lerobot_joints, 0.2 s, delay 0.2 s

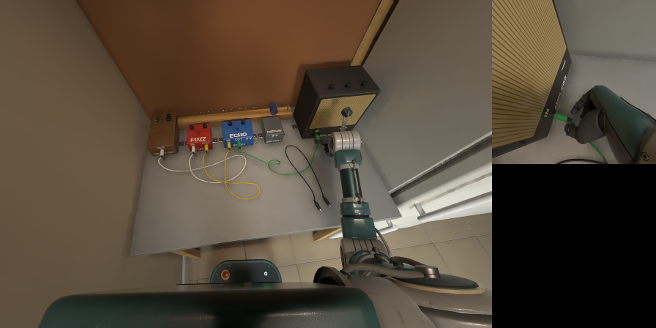R joints 12 21 3 91 9 -72 102, 595 -331 39, 57 40 -72, 10 -90 -43, 11, tips 14 29 125, 15 65 126, 7 43 73, -10 40 66, -22 39 59. Torso joints 724. Base. Head -1 59. Camera 120 -5 669, 51 -1 -86, -2 -100 0
{"j1.pos": 11.9, "j2.pos": 21.3, "j3.pos": 2.9, "j4.pos": 91.0, "j5.pos": 8.5, "j6.pos": -71.7, "j7.pos": 102.2, "grip.pos": 11, "thumb_x.pos": 14.4, "thumb_y.pos": 28.6, "thumb_z.pos": 124.7, "index_x.pos": 14.9, "index_y.pos": 65.4, "index_z.pos": 125.7, "middle_x.pos": 6.5, "middle_y.pos": 43.1, "middle_z.pos": 73.3, "ring_x.pos": -10.3, "ring_y.pos": 40.5, "ring_z.pos": 65.6, "little_x.pos": -21.7, "little_y.pos": 39.2, "little_z.pos": 59.3, "t1.pos": 723.5, "forward.pos": 0.0, "left.pos": 0.0, "turn_left.pos": 0.0, "pan.pos": -1.3, "tilt.pos": 59.0}

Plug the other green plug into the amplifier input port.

{"j1.pos": 12.1, "j2.pos": 21.2, "j3.pos": 2.8, "j4.pos": 90.8, "j5.pos": 8.4, "j6.pos": -71.8, "j7.pos": 102.2, "grip.pos": 10, "thumb_x.pos": 15.0, "thumb_y.pos": 30.6, "thumb_z.pos": 124.7, "index_x.pos": 15.2, "index_y.pos": 63.3, "index_z.pos": 125.7, "middle_x.pos": 6.5, "middle_y.pos": 43.1, "middle_z.pos": 74.3, "ring_x.pos": -10.3, "ring_y.pos": 39.8, "ring_z.pos": 66.1, "little_x.pos": -21.5, "little_y.pos": 39.3, "little_z.pos": 59.5, "t1.pos": 723.5, "forward.pos": 0.1, "left.pos": 0.1, "turn_left.pos": 0.0, "pan.pos": -1.3, "tilt.pos": 59.0}
